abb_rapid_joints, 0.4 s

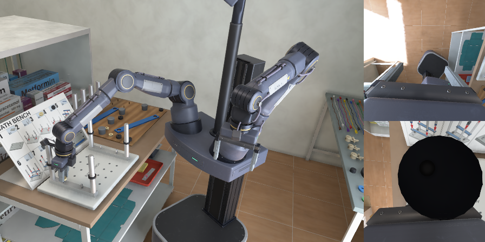R joints -3 71 -9 49 -21 57 60, 670 -213 790, 8 -9 -99, -76 -65 0, 23. L joints -9 -11 -19 112 -24 76 21, 299 348 1065, 0 0 -100, 43 -90 0, 110. Torso joints 502. Base. Camera 966 808 1618, -60 -65 -47, -76 64 8
T_ROB_R: MoveAbsJ [-2.9,70.6,-8.7,49.3,-20.6,56.9,59.6], vmax, fine, tool0;
T_ROB_R: g_MoveTo 22.8;
T_ROB_L: MoveAbsJ [-8.9,-11.4,-18.5,112.0,-24.2,76.4,21.3], vmax, fine, tool0;
T_ROB_L: g_MoveTo 110.0;
Set_torso [502.4];
Set_base [0.0,0.0,0.0];

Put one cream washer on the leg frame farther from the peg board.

T_ROB_R: MoveAbsJ [-2.5,71.7,-8.7,48.9,-20.6,56.1,59.6], vmax, fine, tool0;
T_ROB_R: g_MoveTo 0.0;
